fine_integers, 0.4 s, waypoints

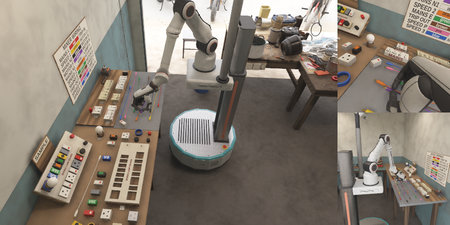R 482 347 34, 2 30 -95, 100 -6 0, 0, tips 25 52 155, 26 78 157, 9 62 96, -14 59 85, -31 58 77. Base. Camera 201 1439 1132, 6 -70 -71, -100 -8 0
48174,34690,3395,-21202,-19959,-3323,0,2463,5247,15486,2608,7757,15701,917,6232,9566,-1436,5883,8510,-3081,5765,7732,0,0,0

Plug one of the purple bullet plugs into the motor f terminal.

51479,36021,11254,-19856,-22520,-4631,0,2512,6000,15134,2760,7008,15351,919,6298,9058,-1435,5992,8144,-3019,5882,7350,-3,2,0
